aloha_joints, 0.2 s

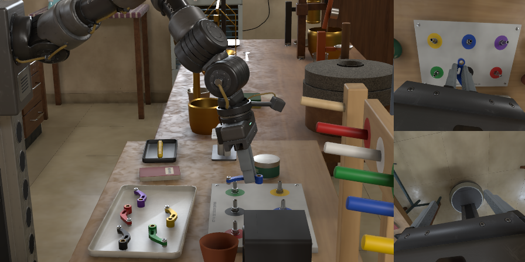R joints 142 -9 -131 101 -32 42 -157, 457 13 187, 0 0 -100, 0 -100 0, 110. L joints -44 134 -13 76 -32 31 9, 473 725 80, 5 21 -98, 96 -27 0, 12. Torso joints 616. Camera 1706 610 572, -95 1 -31, 1 100 -2
[-0.763, 2.343, -0.223, 1.325, -0.553, 0.535, 0.155, 0.11, 2.473, -0.150, -2.278, 1.767, -0.558, 0.728, -2.739, 1.00, 0.616]

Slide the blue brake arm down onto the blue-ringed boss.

[-0.800, 2.320, -0.282, 1.218, -0.396, 0.608, -0.160, 0.00, 2.473, -0.150, -2.278, 1.767, -0.558, 0.728, -2.739, 1.00, 0.616]
